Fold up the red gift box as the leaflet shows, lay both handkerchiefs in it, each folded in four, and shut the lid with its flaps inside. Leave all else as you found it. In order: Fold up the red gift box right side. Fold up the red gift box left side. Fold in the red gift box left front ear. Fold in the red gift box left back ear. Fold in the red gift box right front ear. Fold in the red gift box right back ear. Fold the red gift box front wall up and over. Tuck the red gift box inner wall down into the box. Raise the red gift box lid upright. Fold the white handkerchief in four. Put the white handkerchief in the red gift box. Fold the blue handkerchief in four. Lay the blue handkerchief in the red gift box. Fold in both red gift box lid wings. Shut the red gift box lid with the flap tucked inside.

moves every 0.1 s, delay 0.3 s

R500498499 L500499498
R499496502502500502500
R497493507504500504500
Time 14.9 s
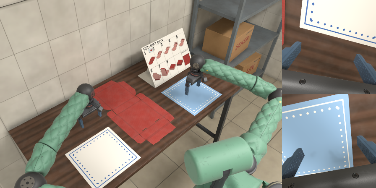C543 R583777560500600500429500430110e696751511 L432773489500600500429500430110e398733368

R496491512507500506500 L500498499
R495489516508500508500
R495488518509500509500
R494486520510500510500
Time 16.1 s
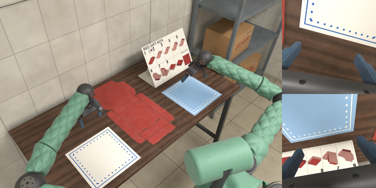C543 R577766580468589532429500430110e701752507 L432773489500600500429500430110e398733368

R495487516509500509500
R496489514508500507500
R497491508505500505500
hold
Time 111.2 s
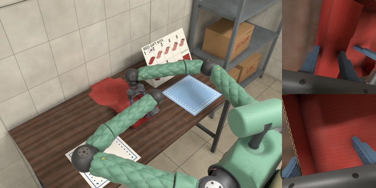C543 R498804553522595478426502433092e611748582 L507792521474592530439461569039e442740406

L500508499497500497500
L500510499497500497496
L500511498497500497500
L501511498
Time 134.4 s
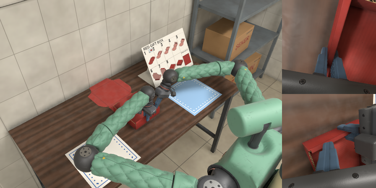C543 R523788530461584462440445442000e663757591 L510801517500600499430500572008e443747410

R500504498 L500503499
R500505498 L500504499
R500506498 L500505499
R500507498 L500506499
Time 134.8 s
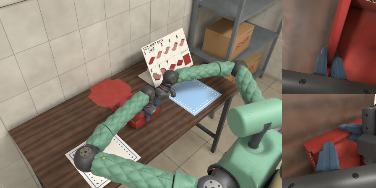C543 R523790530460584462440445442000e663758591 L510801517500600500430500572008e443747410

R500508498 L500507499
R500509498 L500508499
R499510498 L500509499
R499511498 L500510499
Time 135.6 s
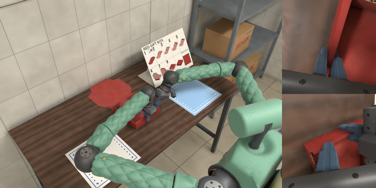C543 R523790530459583462441444442000e663759591 L510801517500600500430500572009e443748411

hold
R500512498 L500510499
R500514498 L500511499
R500515498 L500512499
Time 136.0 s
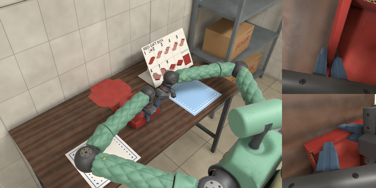C543 R523791530459583462441444442000e663759591 L510801517500600500430500572009e443748411

R500516498 L500513499
hold
R500516498
L500513498
hold
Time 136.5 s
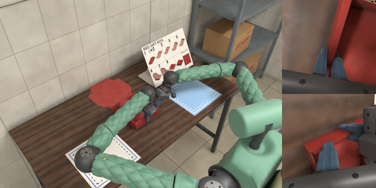C543 R523791530459583462441444442000e663760591 L510801517500600500430500572009e443748411

hold
hold
hold
hold
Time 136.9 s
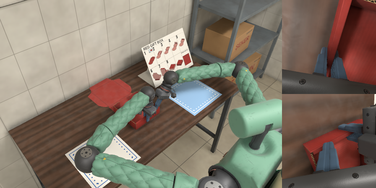C543 R523791530459582461441443442000e664760591 L510801517500600500430500572009e443748411

hold
R500515498 L500509499
R500514498 L500506498
R500512498 L500502498
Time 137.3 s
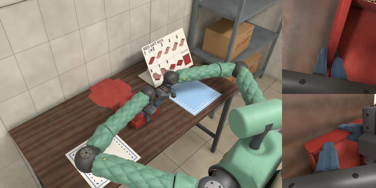C543 R523791530459582461441443442000e664760591 L510802517500600500430500572009e443748411

R500510498 L500499498500500500510
R500507498 L500498498
R500502498 L500497499501500500510
R500498498 L501496499
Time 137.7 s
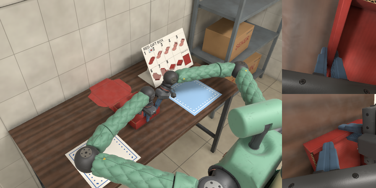C543 R523791530459583461441444442000e663760591 L510802517500600500430500572009e443748411

R500495498e493495500
R500491498 L501497498
R501489497
R501492498
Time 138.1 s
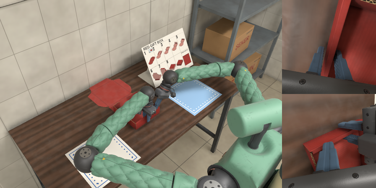C543 R522790530460583461440445442000e663759591 L510801517500600500430500572022e443748410

hold
R500499499
hold
hold
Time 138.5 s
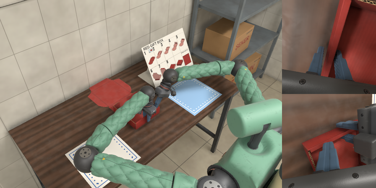C543 R523787530461584462440445442000e663757591 L510800517500600500430500572022e443748410

hold
hold
R499500498
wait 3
R491490512503502496510 L500499499503500497500e497505493
R482481524505503492513 L500499499507500493500
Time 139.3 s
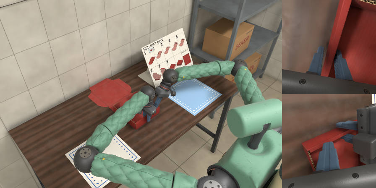C543 R522787530461584462440445442000e662757591 L510800517500600500430500572022e443748410

R476476530506504490500 L499499498510500490500
R478483528506505490506 L499501498511500488500
R480487526505508491500 L501498500513500487500
R481494522504511491505 L501498499514500486500
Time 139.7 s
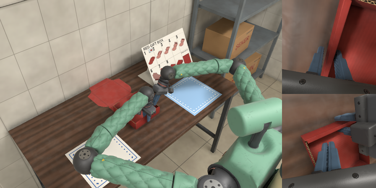C543 R519783535464587466436450441012e657752591 L510800517504600505430500572022e442749407

R482498519503513492500 L501498499514500485500
R482499516502514493505 L500497499514500485500
R482500515501515494500 L500497499513500487500e498525471
R482499513501516494505e474490495 L500497499512500488500
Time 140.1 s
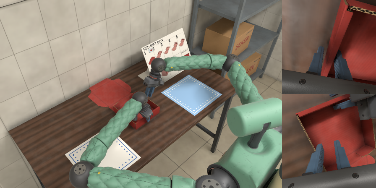C543 R510779546474593475424464446023e646745590 L510800517522595522430500572022e439758394

R483499512501516494500 L501497499510500489500
R484499510501516493506 L501497499509500491478
R483499510501516493500 L501498499505500495500
R482499511501516493505 L500499500502500498500
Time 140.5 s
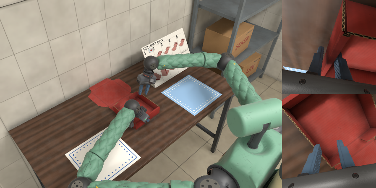C543 R502779553478596481411473463033e637741588 L510800517539584538430500572022e438768381

R481499512501517493500 L501499500
R481499513501517493503
R479499513502517494500
R478500514502517495503 L502499499
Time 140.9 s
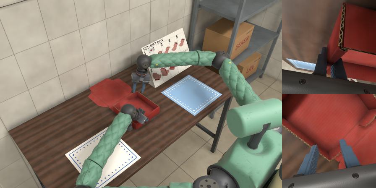C543 R495779557485598487403483484044e628737586 L509799517546577545430500572009e438772376

R477502514501517495500 L505499496
R477503514501517496503 L509499492
R475504514501517496500 L513499489
R476505514502517496503 L514499487
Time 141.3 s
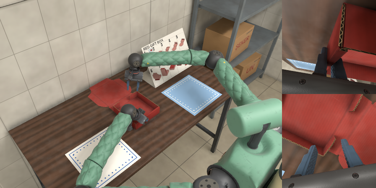C543 R486779563491599491401492509050e616734582 L509799517546577545430500572009e438772376

R475507514502517496500e462501483 L516499485e500501494
R475508514501516496500 L516499484e500501493
R474508515501516496500 L518499483e500502493
R475510516501516496504 L518499484e500503494
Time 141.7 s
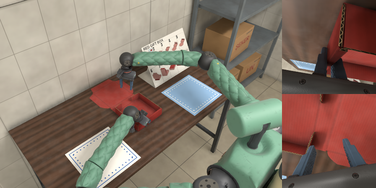C543 R475781569496600494405498533056e604733577 L513799513546577545430500572009e438773374

R474510517501515497500 L518499484
R474511517501514497500 L518499484
R474514518501511498500 L516499485
R473516520501509499500 L515499486
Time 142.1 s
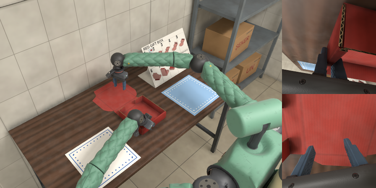C543 R464786575502600495416504553060e590733570 L520799506546577545430500572009e438772370

R472519522500507499500 L513499487
R474519520500506500500 L511499490
R485513512500504500500 L508499494
R496504504
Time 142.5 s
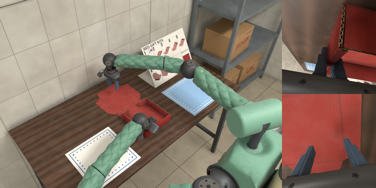C543 R452792583505600495426507567060e575737560 L526799500546577545430500572009e438772368

hold
hold
hold
R502499499
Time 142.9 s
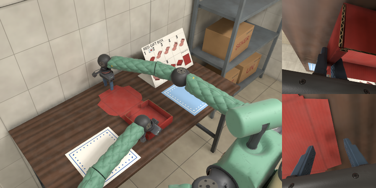C543 R444797588505600494431508572060e563742550 L528799497546577545430500572009e438772367

R503502498
R505508496 L501501501
R507513495 L501502501
R507514495499500499500 L501503500
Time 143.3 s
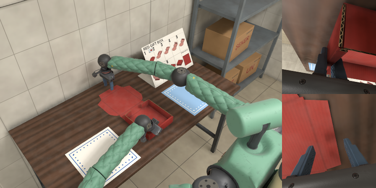C543 R444797588505600495431507572060e563742550 L529799497546577545430500572009e438772367

R505512496 L501504500
R503510497
R503506498
R505502497
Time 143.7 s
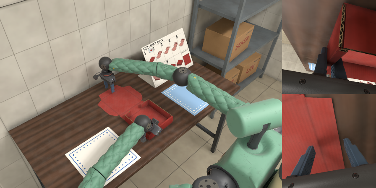C543 R446802587505600494431508572060e565744553 L529799497546577545430500572009e438772366

R506502496
R506502495
R506500495
R505497496
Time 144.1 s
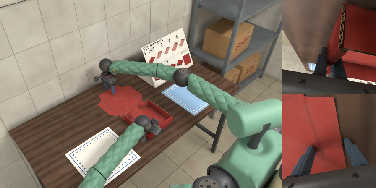C543 R447805586505600494431508572061e566745554 L529799497546577545431500572009e438772366

R504494497
R504490497 L501504501
R504487496
R504484496
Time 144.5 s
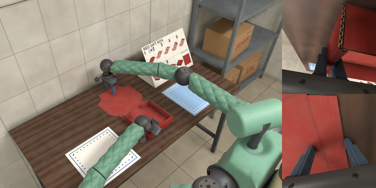C543 R448805585505600495431507572062e568745556 L529799497547576545431500572009e438772366

R504482496
R505480496
R506478495
R506476494
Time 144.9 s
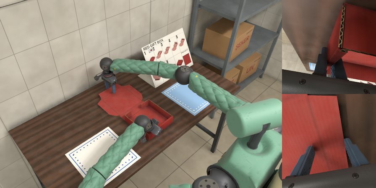C543 R448801585505600495431507572062e569743556 L529799496547576544431500572009e438772366

R507474492
R508471491
R510468490
R511466488
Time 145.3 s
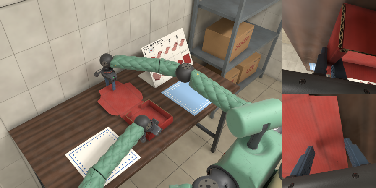C543 R449792584505600495431507572062e570739556 L529799496547576544431500572009e438772366

R513464486
R515462485
R513468487
R508483492
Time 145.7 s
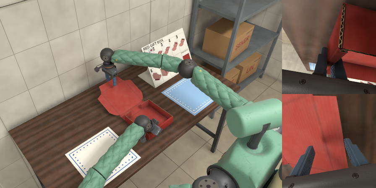C543 R451780581505600495431507572062e573732558 L529799496547576544431500572009e438772366

hold
hold
hold
R507489494
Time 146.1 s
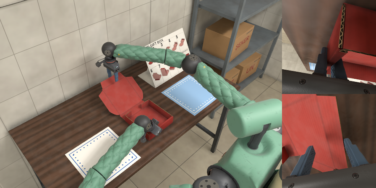C543 R455768577505600495431507572061e578726560 L529799496547576545431500572009e438772366

R512478489
R516470484e506487501
R517470483e507486501
R518470482
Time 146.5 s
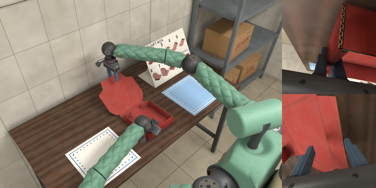C543 R456767577506600494431508572061e578725560 L529799496547576544431501572009e438772366

R519472481
R521473480
R521475480
R522478479
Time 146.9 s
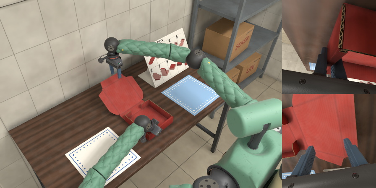C543 R462756570506600494431508572060e585718563 L529799496547576545431500572009e438772366

R522480479
R523484478
R522486478
R515491485
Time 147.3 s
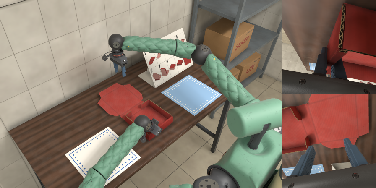C543 R470746562506600494431508572060e592713566 L529799496547576545431500572009e438772366

hold
hold
hold
R502499500
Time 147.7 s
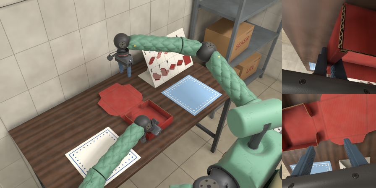C543 R478741554506600494431508572060e599710569 L529799496547576545431500572009e438772366

hold
R503498501
R503498501
R503498501
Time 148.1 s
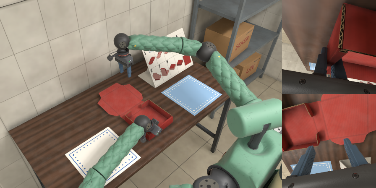C543 R478741554506600494431509572060e599710569 L529799496547576545431500572009e438772366

hold
hold
R500500502500500500508
R492506510
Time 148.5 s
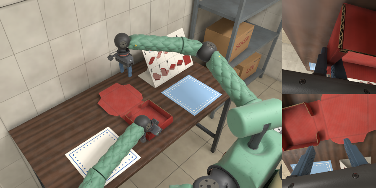C543 R479741554506600494431509572060e599710569 L529799496547576545431500572009e438772366

R482512519499500499518
R476518524
R476521525499500499510
R478523525
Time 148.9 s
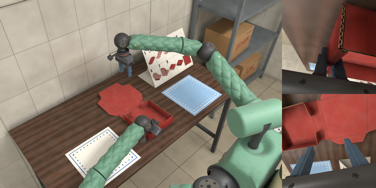C543 R477741555506600494431509572068e598711569 L529799496547576545431500572009e438772366

R478524524500500500508
R479528523500500500500
R480529521499500500505
R481532521
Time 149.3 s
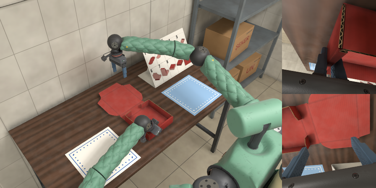C543 R467750565508599492431511571088e588716564 L529799497547576545431500572009e438772366

R481536521500500500504
R483539520
R485540518500500500504
R488541515500500500500
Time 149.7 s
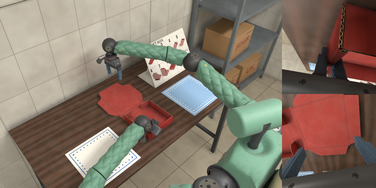C543 R458762575508599490431513571101e578724560 L529799497547576545431500572009e438772366

R492540510
R497539505
R501538500500500500500
R505537496
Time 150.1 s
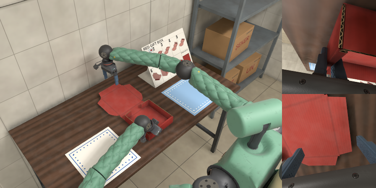C543 R450780582509599490431514571109e568733554 L529799497547576545431500572009e438772366

R507533495
R507522494e499514500
R507507494e497504499
R507498494e498504499
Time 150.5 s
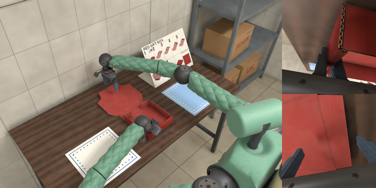C543 R450796583510599490431514571109e568742554 L529799497547576545431500572009e438772366

R506498494e497505498
R505496496
R504490497500500500496
R504484497
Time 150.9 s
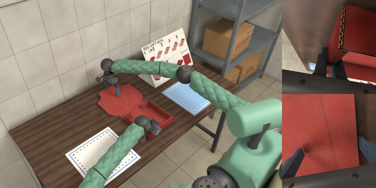C543 R452802581510599490431514571109e571743558 L529799497547576545431500572009e438772366

R504480497499500499487
R504476496
R504472494497499498484
R504468494496499497500
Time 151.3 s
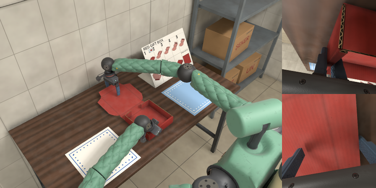C543 R453798580509599491431513571108e573741559 L529799496547576544431501572009e438772366

R506468492495499495481
R508466492495500495500
R510467489494500494482
R512466489494500494500
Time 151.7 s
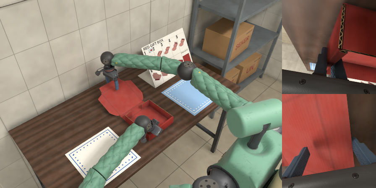C543 R453787580510599489431515571084e572736557 L529799496547576544431501572009e438772366

R512467488494500494484
R515468487493500494500
R516471485493499493486
R517476485493499494500e492492491
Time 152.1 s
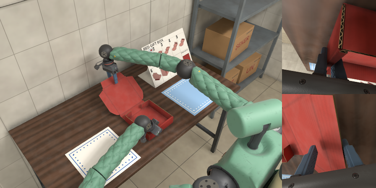C543 R456774576517597482433525570050e570731554 L529799496547576544431501572009e438772366

R516479485494500495493e495485492
R515481487495501495500e497483491
R513485489497500496486e495485491
R508490493498500498500e493492491
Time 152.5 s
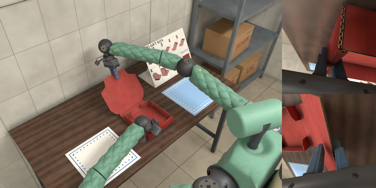C543 R461762571526593474435537566021e570726553 L529799496547576545431500572009e438772366

R505493497
hold
R502498499
hold
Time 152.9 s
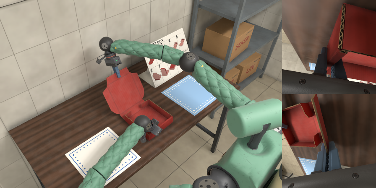C543 R466756566530590469437544565002e573717553 L529799497547576545431500572009e438772366

hold
hold
R508492494503500503500
R515486487506500506500
R521480481509500508500
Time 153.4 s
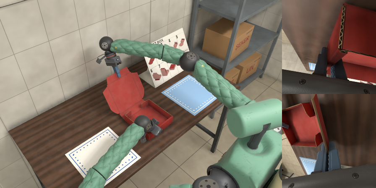C543 R466756566531590469437544565002e573716553 L529799497546576545431500572009e438772366

R523480477510499510500
R525480475511499511500
R527481474511500511500
R527484473512500511500e537478510
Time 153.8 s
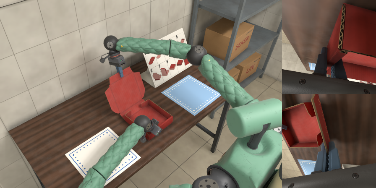C543 R472751560522595477434532568002e584710559 L529799497546576545431500572009e438772366

R527486473512500512500e536479508
R527488473512499512500e534481506
R527490474512499511500
R526492475511500510500
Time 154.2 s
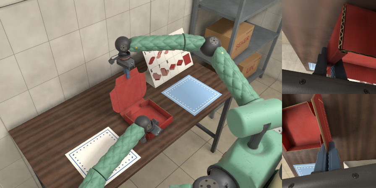C543 R482744550506600494431509572002e603699566 L529799497546576546430499572009e438772366

R523494478509500509500
R515496486506499505500
hold
R502498499
